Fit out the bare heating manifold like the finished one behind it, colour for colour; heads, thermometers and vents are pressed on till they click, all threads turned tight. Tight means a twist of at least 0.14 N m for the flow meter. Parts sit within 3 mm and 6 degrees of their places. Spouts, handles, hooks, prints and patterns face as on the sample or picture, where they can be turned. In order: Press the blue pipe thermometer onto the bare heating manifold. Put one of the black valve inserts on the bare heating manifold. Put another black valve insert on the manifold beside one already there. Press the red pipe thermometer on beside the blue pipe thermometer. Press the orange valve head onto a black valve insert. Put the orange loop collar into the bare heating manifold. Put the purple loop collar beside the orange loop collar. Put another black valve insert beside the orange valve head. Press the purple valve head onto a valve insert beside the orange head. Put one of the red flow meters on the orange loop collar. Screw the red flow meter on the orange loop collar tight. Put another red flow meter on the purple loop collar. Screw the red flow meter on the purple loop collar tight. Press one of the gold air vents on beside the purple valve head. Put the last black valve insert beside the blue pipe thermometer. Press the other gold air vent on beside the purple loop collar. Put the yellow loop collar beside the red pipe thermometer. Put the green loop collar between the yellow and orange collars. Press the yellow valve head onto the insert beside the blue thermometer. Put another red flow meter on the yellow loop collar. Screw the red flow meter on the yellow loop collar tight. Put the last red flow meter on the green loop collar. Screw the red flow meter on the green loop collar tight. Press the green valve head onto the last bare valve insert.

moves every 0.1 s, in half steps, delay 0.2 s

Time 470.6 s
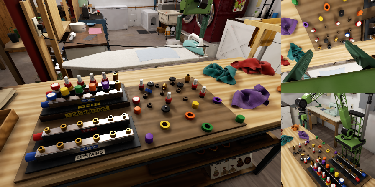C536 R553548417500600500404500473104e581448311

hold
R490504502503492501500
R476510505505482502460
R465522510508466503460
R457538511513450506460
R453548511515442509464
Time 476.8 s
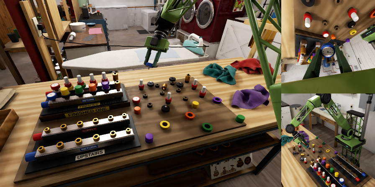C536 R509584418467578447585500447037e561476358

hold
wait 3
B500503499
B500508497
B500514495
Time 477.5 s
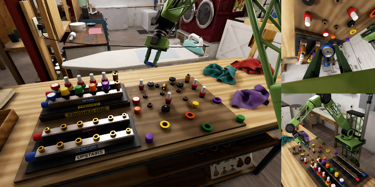C536 R509583418467578446585500447037e562476357

B500520493
B500525491
B499531488
B499536486
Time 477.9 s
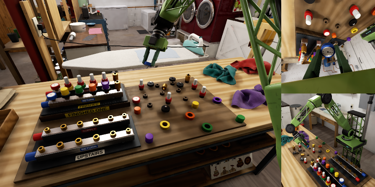C536 R507583418466578447584500446037e558476356

B499541485
B498546484
B497550482
R498500501 B497554480
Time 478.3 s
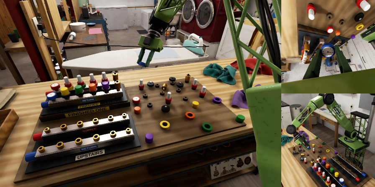C536 R498583417464578448582500442037e545476353

B496558478
B494561477
B492564477
B491566476
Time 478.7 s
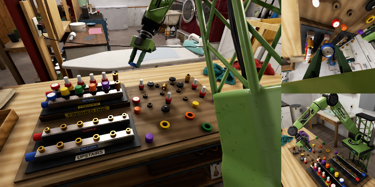C536 R488583416461578450579500438037e533476349

B490568475
B489570474
B487571474
B485571474
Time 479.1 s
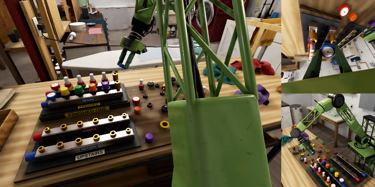C536 R474583413457578453574500433037e514476343

B484570474
B482569474
B481568474
B481567475
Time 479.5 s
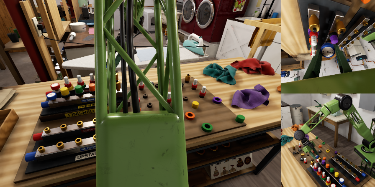C536 R459583408454578457568500427037e494476336

B480564476
B480561477
B480558477
B479554478
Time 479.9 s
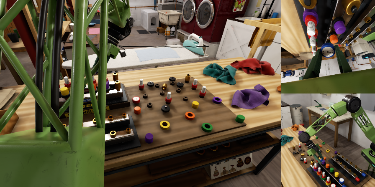C536 R443583402450578461562500421037e470476326

B480550480
B481546482
B482542484
B483538485
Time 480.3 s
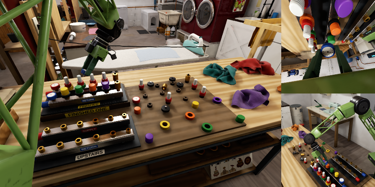C536 R434583397448578464557500418037e458476320

B485533486
B487528488
B489522491
B491517493
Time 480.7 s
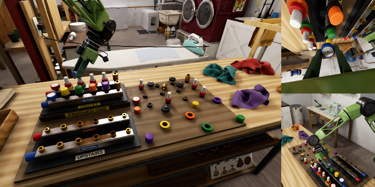C536 R425583392447578467553500415037e444476314

B494512495
B497508497
hold
hold
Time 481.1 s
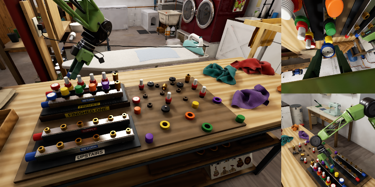C536 R422583390446578468551500414037e440476312

hold
hold
hold
R497500482501508497500
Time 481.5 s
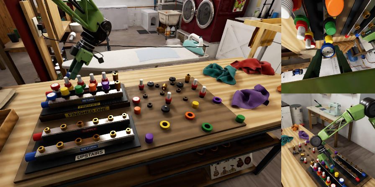C536 R421583390446578468551500414037e440476312

R493498462502514495500
R491494441503522492500
R492496432503526490500
R490492428503526492500
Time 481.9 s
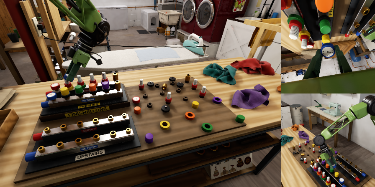C536 R420583385446579473545500411037e439473307

R491492435503524492500
R493494451501520493500
R496492469502512495500
R498496486
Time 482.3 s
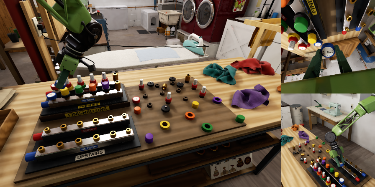C536 R418582370446583485527500404037e437461291

R500498496
hold
hold
R499496487500514496500
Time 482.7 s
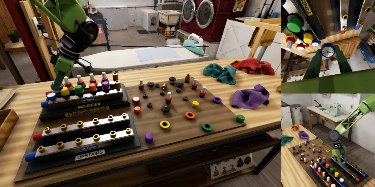C536 R418581367447584487524500403037e436458285

R498496473501530491500
R496502458502544484500
R498516458501554480500
R498520453498558479500
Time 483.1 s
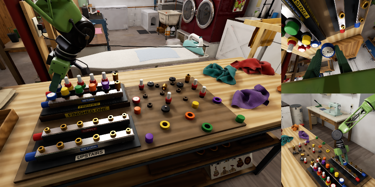C536 R418580364450586495509500400037e435455280

R499522451496558480500
R499524451494558481500
R501522450492558481500
R500520452491552484500
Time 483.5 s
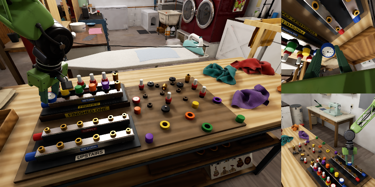C536 R417586352467593514461500408037e429447261

R502520456490548487500
R502520458488546487500
R501518459487546490500
R500518457487544490500
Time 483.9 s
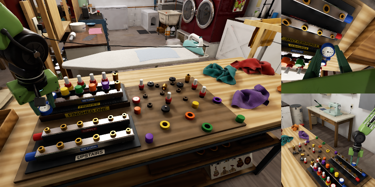C536 R418590343481597517433500426037e425445254

R499518455487546490500
R498520453486548493500
R498522453484548493500
R498528451483552494500
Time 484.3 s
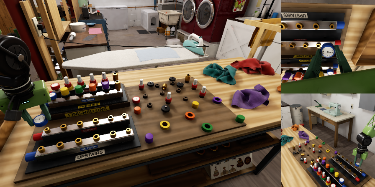C536 R417594334494599513412500453037e422444251

R496532452483552494500
R497538467488534498500
R498538484494514500500
R500528494
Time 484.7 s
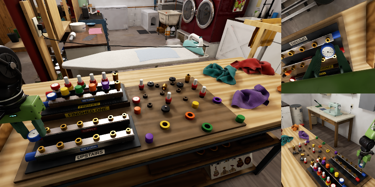C536 R417600324500600502401501487037e420444253

R499514498
R500504500
hold
R500500500
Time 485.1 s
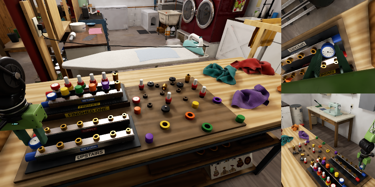C536 R417605322500600500400500490037e420446258

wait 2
R500506500
R502510499
R502514499
R500514500
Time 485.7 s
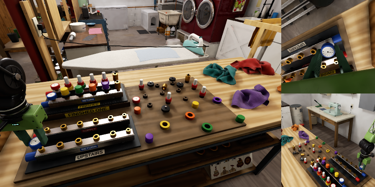C536 R417606322500600500400500490037e420446259

R500516500
R500516500
R499518498
R500524500
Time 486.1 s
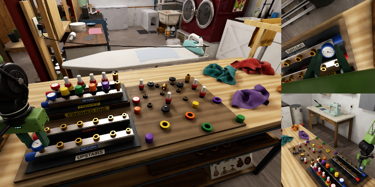C536 R417609322500600501400500490037e420447262

R500524500
R500528500
R500528500
hold
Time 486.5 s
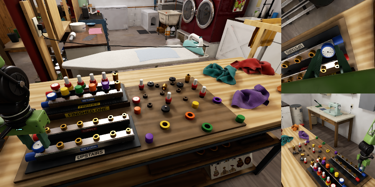C536 R417611322500600501400500490038e419448264

hold
R500514500
R500508500
R500506500
R500504500500500500510
R500504500500500500509
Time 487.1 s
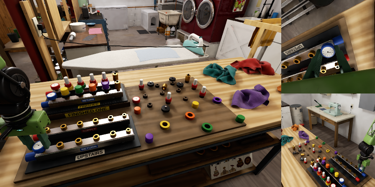C536 R417612322500600500400500490037e419448264

hold
hold
R500496500
R500480500
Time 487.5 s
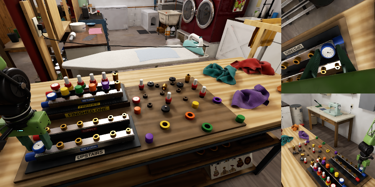C536 R417612322500600500400500490047e419448265

R506464504500500500507
R532462526
R562472551
R580486565500502500500
